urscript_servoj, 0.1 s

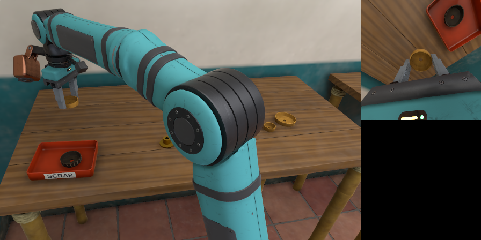R joints -33 16 79 0 85 -29, 699 422 967, 0 0 -100, -88 47 0, 53. Camera -75 237 1416, 80 -18 -57, -18 -98 5
servoj([-0.5831, 0.2846, 1.3737, 0.0035, 1.4784, -0.5012])
rq_move(133)

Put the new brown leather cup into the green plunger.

servoj([-0.5278, 0.2141, 1.4100, 0.0008, 1.5164, -0.5563])
rq_move(141)
